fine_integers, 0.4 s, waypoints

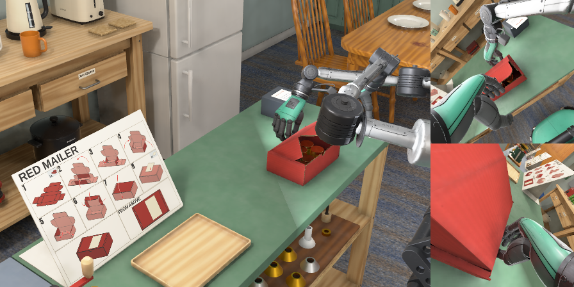R 613 -64 867, -1 0 -100, 14 99 0, 11, tips 15 34 124, 21 60 126, 4 60 125, -12 60 122, -28 62 110. L 391 -28 1010, -22 2 -98, -97 11 22, 52, tips 15 -13 124, 21 -80 125, 4 -81 125, -12 -81 122, -28 -83 109. Base. Camera -76 1454 1805, 47 -72 -50, -83 -55 1
61319,-6381,86729,-2250,-31286,57,1107,1550,3372,12445,2083,6007,12565,440,5950,12537,-1245,6021,12160,-2772,6216,10957,39076,-2823,101004,19884,-22249,-2476,5199,1492,-1345,12399,2105,-8026,12530,373,-8062,12525,-1235,-8128,12162,-2775,-8335,10914,0,0,0

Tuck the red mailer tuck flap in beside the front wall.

61318,-6390,87312,-2247,-31298,63,1119,1562,3350,12450,2130,5991,12490,440,5946,12540,-1247,6014,12162,-2779,6209,10959,39357,-2798,100685,19916,-22274,-2436,5188,1504,-1320,12401,2032,-8028,12529,369,-8046,12521,-1240,-8142,12159,-2774,-8380,10911,-3,7,-3
